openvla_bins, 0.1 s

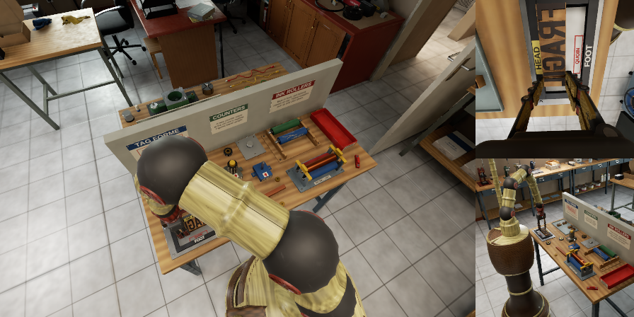R -244 303 940, 0 54 84, 44 76 -48, 49. Base. Camera 1000, 0 -53 -84

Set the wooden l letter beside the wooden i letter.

128 128 128 128 128 128 116 128 128 128
